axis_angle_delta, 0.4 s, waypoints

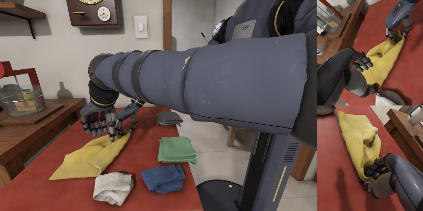R 555 -35 815, 4 1 -100, 88 47 4, 15, tips 16 38 120, 21 66 123, 4 69 124, -13 69 122, -28 71 110. L 571 159 929, -1 0 -100, -67 74 1, 43, tips 15 -18 124, 21 -76 125, 4 -76 125, -13 -77 122, -28 -79 109. Base. Camera 417 548 1161, -1 -94 -35, -100 2 -3

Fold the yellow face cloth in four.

right position: 0.4 0.2 -0.2; rotation: -0.57 0.80 -0.21 0.1; gripper: 0.0; thumb: 0.0 0.8 -0.1; index: 0.0 -0.7 -0.1; middle: 0.0 -0.7 0.0; ring: 0.0 -0.6 0.0; little: 0.0 -0.6 0.0
left position: 0.0 0.0 0.0; gripper: 4.3; thumb: 0.0 0.0 0.0; index: 0.0 0.0 0.0; middle: 0.0 0.0 0.0; ring: 0.0 0.0 0.0; little: 0.0 0.0 0.0
base: 0.0 0.0 0.0
